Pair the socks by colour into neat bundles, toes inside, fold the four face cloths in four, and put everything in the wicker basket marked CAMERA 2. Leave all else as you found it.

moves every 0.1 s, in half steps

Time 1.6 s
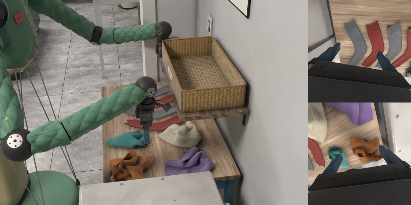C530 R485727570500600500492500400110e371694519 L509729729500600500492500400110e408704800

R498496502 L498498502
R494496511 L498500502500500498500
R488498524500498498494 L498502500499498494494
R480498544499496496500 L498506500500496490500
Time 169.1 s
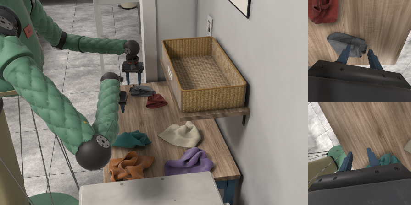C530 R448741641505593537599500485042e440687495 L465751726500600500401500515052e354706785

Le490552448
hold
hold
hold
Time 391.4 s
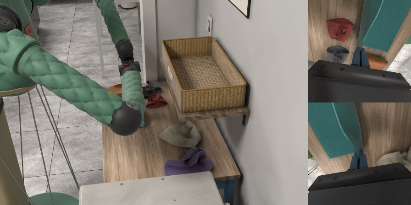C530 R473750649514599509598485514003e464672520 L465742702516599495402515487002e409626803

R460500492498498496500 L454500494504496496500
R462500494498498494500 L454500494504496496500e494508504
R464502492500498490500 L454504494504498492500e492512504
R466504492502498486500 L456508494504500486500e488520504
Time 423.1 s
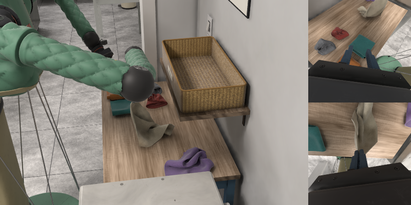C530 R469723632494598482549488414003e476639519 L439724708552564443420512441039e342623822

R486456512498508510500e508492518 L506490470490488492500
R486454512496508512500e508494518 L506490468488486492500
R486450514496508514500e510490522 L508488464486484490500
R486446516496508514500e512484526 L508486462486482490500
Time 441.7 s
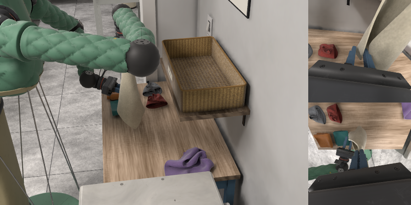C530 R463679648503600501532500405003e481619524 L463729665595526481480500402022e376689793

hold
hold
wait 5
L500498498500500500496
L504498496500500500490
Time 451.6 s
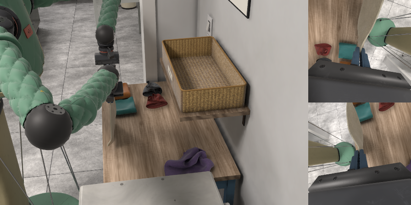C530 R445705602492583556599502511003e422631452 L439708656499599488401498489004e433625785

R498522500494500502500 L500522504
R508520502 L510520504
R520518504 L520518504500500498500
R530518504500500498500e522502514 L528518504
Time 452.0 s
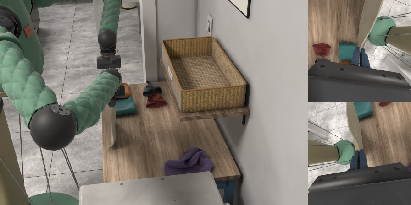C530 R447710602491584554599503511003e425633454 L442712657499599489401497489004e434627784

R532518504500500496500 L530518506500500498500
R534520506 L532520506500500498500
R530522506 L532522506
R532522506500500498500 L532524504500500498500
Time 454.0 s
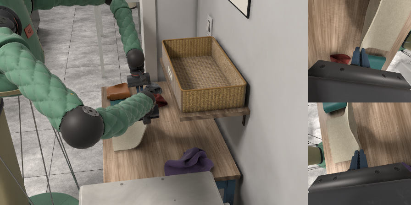C530 R483737606500583555599493511003e439643467 L477739661508599491401507489004e438638778

R526514506500500496500 L528516504500500496500e510506488
R526512506500500496500 L526514504500500496500e512504486
R524510504500500496500 L524510504500500496500
R518506504500500496500 L518508504500500496500
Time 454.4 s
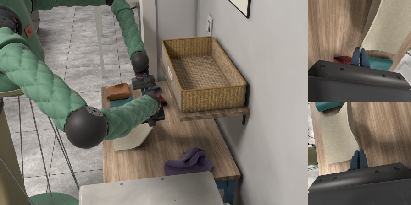C530 R489740607502583555599491511003e441645470 L484743661510599491401509489004e439638776

R512504502 L512504504
R506500502
R500498502 L500498502
hold
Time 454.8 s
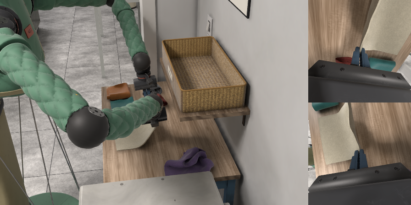C530 R491741607503583555599490511003e442645470 L486744662511599491401510489004e439639776

hold
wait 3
R486496502498500498500 L486498502500500498500
R474496500496500496500 L472498502
R462498498494500496500e500500500 L458498502502498498500
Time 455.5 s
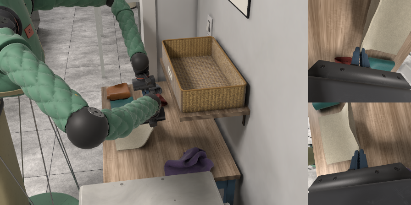C530 R489741607504584554599489511003e441645470 L483744662512599491401511489004e439639777

R454498496492498496500e500496498 L448498500504498496500
R450498494492498494500 L446498500504498496500
R452500496492500494500 L448500500504498496500
R454502496492500494500 L450500500504498496500
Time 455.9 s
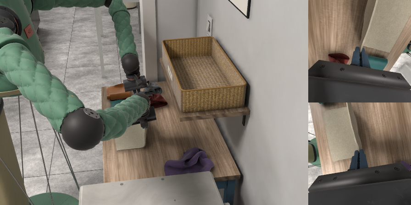C530 R479741606507587550598486512003e439645468 L472744661515599494402514488004e437641778

R456500498492498496500 L452502498504498496500e502508496
R456500496492498496500 L454502498504498496500
R456502496492500494500 L456502498504498496500
R456508496496500488500 L458506498504498490500
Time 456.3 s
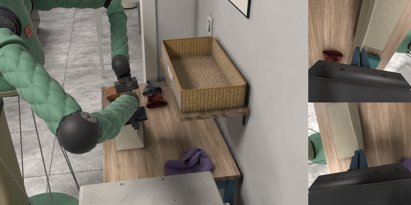C530 R471742604509589545598483513003e436647466 L463745661518598497402518487004e436643778

R456512496500500482500 L458512496502500484500
R458518496502500480500 L462518496502500480500
R460524496502500480500 L462522496502500480500
R464526498504500480500 L468522498502500480500
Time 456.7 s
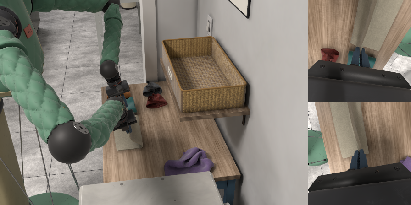C530 R462746603521587546595470513003e429653463 L455748660531595499406530487004e434651778

R468526498504500480500 L470524498502500482500e496534488
R470524498502500482500 L474524498502500484500
R474522498502500484500 L478522498502500484500
R476524498502500486500e484522500 L478522498502500486500
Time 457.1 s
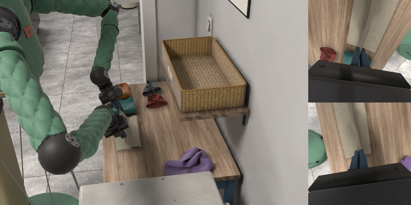C530 R456752603532582547590458513003e422660461 L450754659542591500410542487004e432658776

R478524498502500486500e484524502 L478520500502500486500
R482520500500500486500 L482520500502500488500
R482522500500500488500 L486520500502500488500
R484518500502500490500 L488518500502500490500
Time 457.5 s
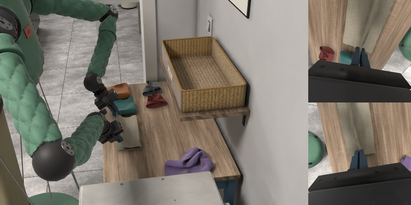C530 R452757602539579548586450512003e418666460 L447758658550586502414550488004e431665774

R486518500502500492500 L488518500502500492500
R490518500500500492500 L488516500500500494500
R490518500500500494500 L490516500500500494500
R490516500500500494500 L492516502500500494500e502508492
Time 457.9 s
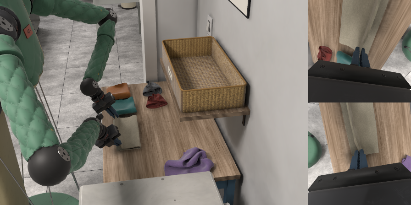C530 R450761602543576549583446512003e414670460 L445762658555584502417554488004e429669772

R492514500500500494500 L494514502500500494500e502508492
R494510500500500494500 L496510502500500494500
R496508500 L496508502
hold
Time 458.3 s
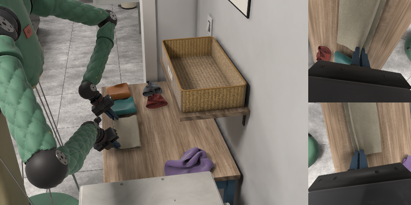C530 R449764602545575549581443512003e412672461 L444765658557582502419557488004e429671771

hold
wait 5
R498496500500500500510 L498498502500500500504
R498496500500500500505
R498496500500500498511 L496496500500500500509
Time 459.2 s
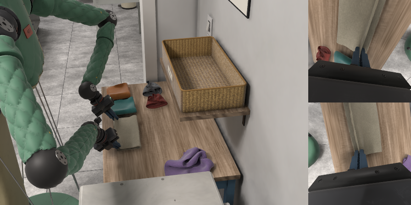C530 R449764601545575549581443512005e412672460 L444765658557582502419557489005e429671771

R494494500 L492494500
R488490498500500500503 L484490500
R478486494 L472486498
R474482492500502500504 L466480498500500500505
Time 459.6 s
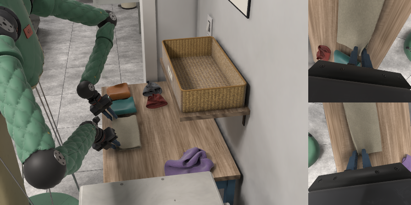C530 R447763601545574549581443512015e411671459 L441764658557582502419557489013e428672771

R478476492 L470474500
R484464494500500500508 L478464504500500498507e504486506
R490454496 L484450510e504474514
R494456498500504502500 L490448516500500502500e498468524
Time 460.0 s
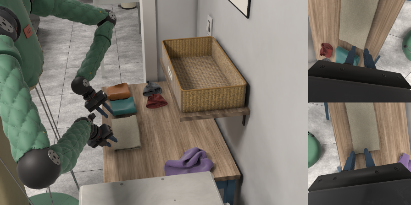C530 R444756599545574549581443511027e408668456 L436756658558582502419558489025e428670773

R498472498502514508500 L494460520498500506500e492466530
R500484502502520512504 L496472520494502508503e488464534
R500490502502524514500 L496478522492502508500e484462536
R500490502502526516500 L496482524494502508500
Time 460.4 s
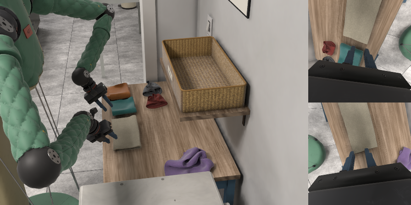C530 R444752599546577544586450499031e409668456 L435750662553585499416553488028e425663780

R502490500500526516500 L496482524494502508500
R504492500500526516500 L496482524494502510500
R504494502502526514500 L496484524494502510500
R506494502502526514503 L496486526492502508503
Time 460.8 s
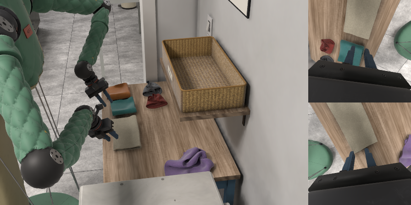C530 R445751598544582536590460481031e410670459 L435746667548588495413547487028e420656788

R506494502502524516500e520508516 L494488526492502508500
R506492502502526516505 L494488526494502510504
R506494502500526516500 L496488526494502510500
R506496502500526516500 L496488526494502510500e474460532
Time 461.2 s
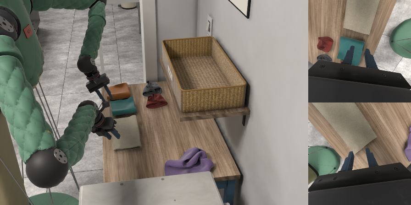C530 R447750599540587529589471464036e413672461 L434744673541590490409540486032e413649795

R508496502502526514500 L496488528492502510500e472458530
R508496500502526514500 L496488528492502508503
R506496500502526516500 L496488528494502508500
R506496502502526516504 L496488526494502510500
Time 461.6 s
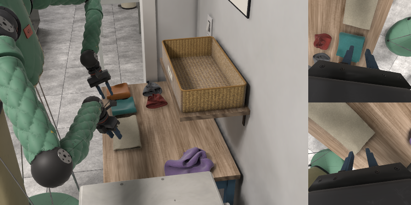C530 R449749599535591523583482447036e415675464 L434742679535592484407533485035e406642802

R506498502502526516500 L496488526494504510500
R506498500502526516500e518504516 L498486526494502508500
R506498500502526514500 L496486526494502508500
R508498500502526514500 L496486526494502510500
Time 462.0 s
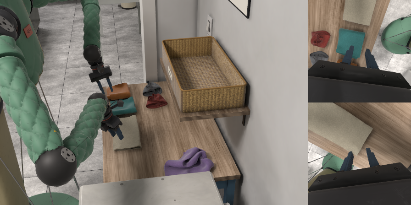C530 R450749599528594519572492431040e417676466 L433740684529594479405526486035e398635808

R506498500500524516500 L496488524494502510500e460484522
R506498500502524516500 L500486524492502510503e454488522
R506500500502526516500 L498488526492502510500
R506502500502526516500 L498484526494502508500
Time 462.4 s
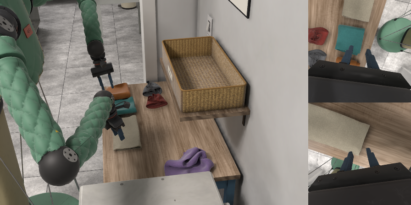C530 R452750599520597515559500419040e419678468 L433737690521594474403518486038e389631812

R508500500502526516500 L498486526494502508500
R508502500502526516500 L500486526494502508500
R508502500502526514500 L498488526494502510500
R506502500502526514500 L498488526494502510500e474484510
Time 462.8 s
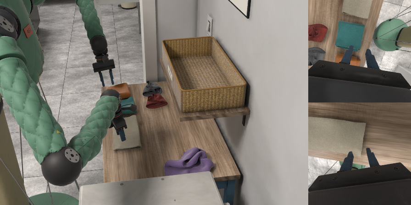C530 R454751600511598513541508409040e420680471 L433735696515594469402511487038e381626816

R508502500502526516500 L500486526494502510500e472488510
R508504500502526516500 L500486526494502508500e476486508
R508504500502524514500 L500488526494502508500
R508504500502522514500 L500488522494502508500
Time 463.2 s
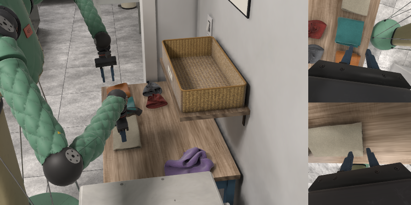C530 R456752600503599513522512403040e420682472 L433733702508593465401504488038e374622818

R506502500502518510500 L500490516496502506500e486498504
R502500498500512506500 L498494510498502504500e494504500
Le502502500
hold
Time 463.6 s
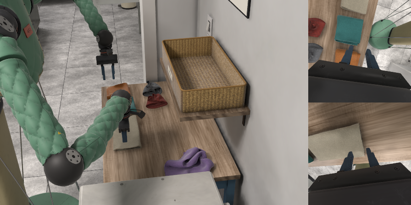C530 R457752600498599514512514402040e420683473 L434732705504593462401500489038e370622819

hold
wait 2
R498500496 L498496494
hold
R498498496
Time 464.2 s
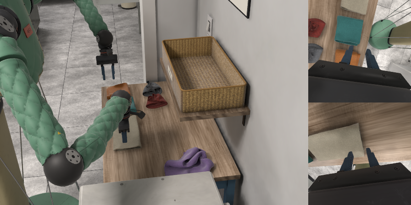C530 R457753600498599513512514402040e420683473 L434732704504593463401500489038e371622819

hold
hold
R498510500502500500503
R498524504
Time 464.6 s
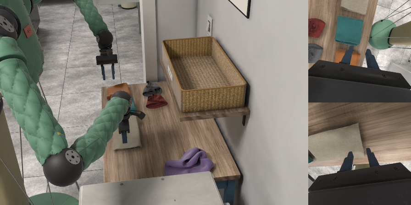C530 R457754600498599514512514402040e420683473 L434732704505593463401500489038e371622819

R496538506504502500500
R496542506504502500500
R498542504504502500500
R498532504504502500500e500510508
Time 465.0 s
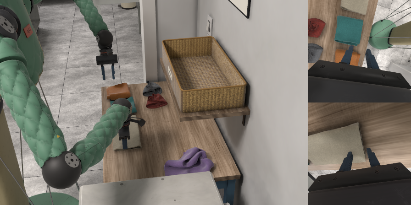C530 R457763602498599517511517402043e418687475 L434732704504593463401500489038e371622819

R498526500
R498520500
R498514498
R498510498502500500492
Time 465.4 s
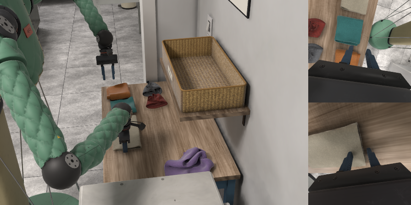C530 R457767602498598517511517402043e417688475 L434732704504593463401500489038e371622819

R498504502504500500500
R498502504506500500486
R498502506508500500500
R498500506512500500493
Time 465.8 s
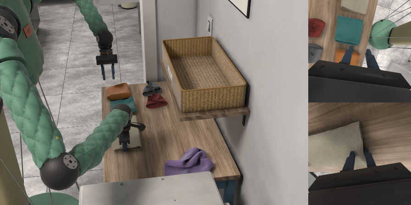C530 R456768603498598522511522403022e416688475 L434732704505593463401500489038e371622819

R498500508514500502500
R498500508514500502493
R498502510512500500500
R498502508508500500493
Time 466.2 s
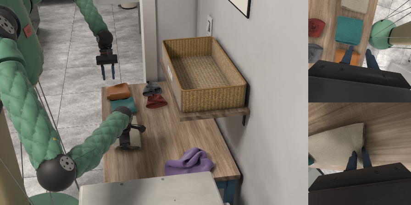C530 R456768604497595530510530405011e414688473 L434732704505593463401500489038e371622819

R496504508
hold
R496504502
R498504502500500500494
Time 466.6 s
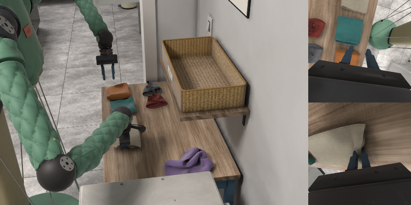C530 R456768605497595531510531405009e414688473 L434732704505593463401500489038e371622819

hold
R496502500500500500495
R496502498500500500495
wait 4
R498498498498500500500
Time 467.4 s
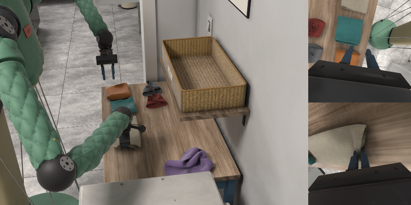C530 R456768606497595531510531406009e414689473 L434732704505593463401500489038e371622819

R498490500496500500500
R496482502494500500500
R496474504494500500500
R498470504494500498500
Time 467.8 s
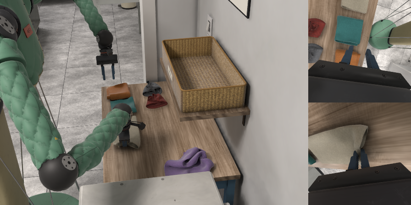C530 R456765606497596528510528405009e416689474 L434732704504593463401500489038e371622819

R498468506494500498500
R496470508492500500500
R496470510490500500500
R498468514488500498500
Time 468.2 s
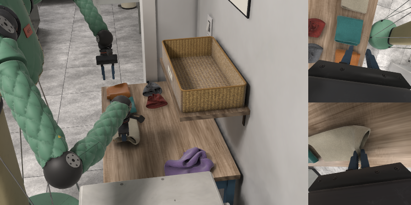C530 R456759608497597523510523403009e419689477 L434732704505593463401500489038e371622819

R498466520488500498500e538504532
R496466526488500500500e542506538
R494468526488500500500
R494474524490500498500
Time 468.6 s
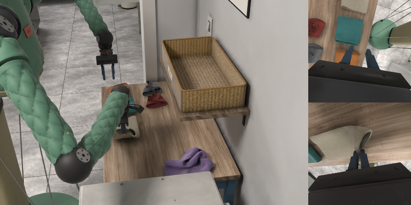C530 R455752614498599514511514402008e426690484 L434732704504593463401500489038e371622819

R496480518492500498500
R498488508
R498494500
hold
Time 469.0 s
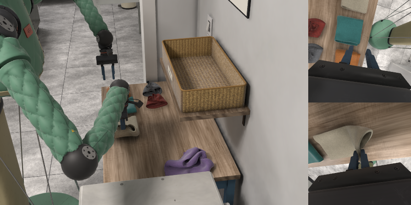C530 R455749616499599511511511401008e429691487 L434732704504593463401500489038e371622819

hold
hold
R496492508494500500500
R496486520490500500500
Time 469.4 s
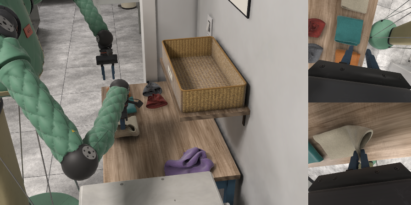C530 R455749617499600509511509401008e430691488 L434732704505593463401500489038e371622819

R496480532484500498500
R494478538480500496500
R494480544478500496500
R494486544478500498500
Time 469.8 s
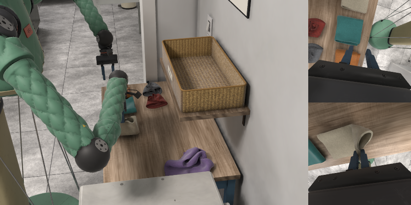C530 R454745625501600496511496401008e438695502 L434732704504593463401500489038e371622819

R492494544478500498500e550510586
R490502546478500498500e560494588
R492508546478498498500e572472592
R492512546478498498500e576458592
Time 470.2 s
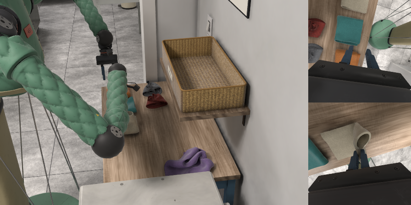C530 R453746635502598480511480403008e450694520 L434732704504593463401500489038e371622819

R494514544478500498500e572456594
R494516540478500498500e560462592
R494518536482500498500e548466584
R492520532486500498500e540468576
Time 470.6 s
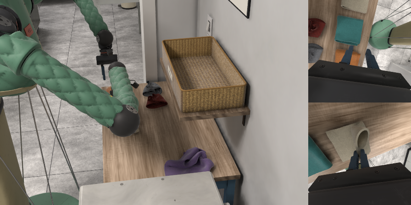C530 R452750644504594465511465407008e463685538 L434732704504593463401500489038e371622819

R494522528488500498500e536468572
R496522524488500500500e534466572
R496522518488500500500e530464566
R496520514490500500500e526466560
